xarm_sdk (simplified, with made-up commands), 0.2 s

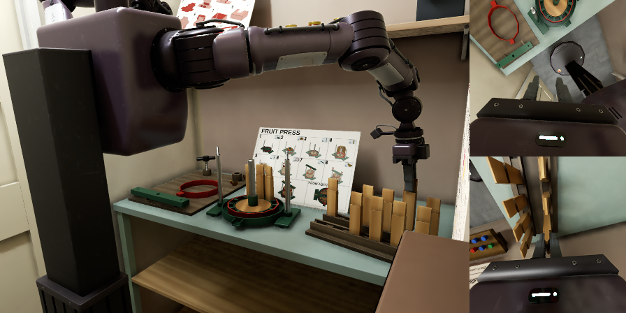R 517 -552 184, -2 -10 -99, 98 -20 0, 8. L 332 135 480, 0 0 -100, -63 -78 0, 34. Base. Camera -444 -628 495, 81 54 -23, 54 -84 -5
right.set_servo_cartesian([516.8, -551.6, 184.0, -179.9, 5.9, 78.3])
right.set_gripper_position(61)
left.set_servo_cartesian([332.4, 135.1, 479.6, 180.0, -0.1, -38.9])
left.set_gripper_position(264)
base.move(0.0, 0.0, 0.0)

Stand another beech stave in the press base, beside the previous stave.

right.set_servo_cartesian([503.0, -547.3, 227.8, -179.8, 5.9, 78.3])
right.set_gripper_position(0)
left.set_servo_cartesian([331.8, 135.2, 479.8, 180.0, -0.2, -38.9])
base.move(0.0, 0.1, 0.0)
